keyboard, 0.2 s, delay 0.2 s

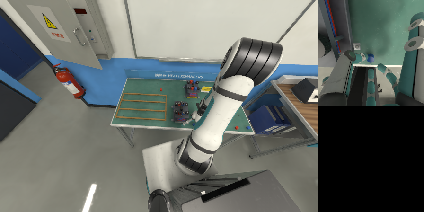R 296 783 388, 0 100 0, 55 0 -83, 35, tips 0 -26 146, 113 -36 129, 15 21 146, -15 21 147, -112 -36 130. Base. Camera 828, 0 82 58, 100 0 0

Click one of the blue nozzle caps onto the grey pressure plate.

> f7 s1 k1 x1
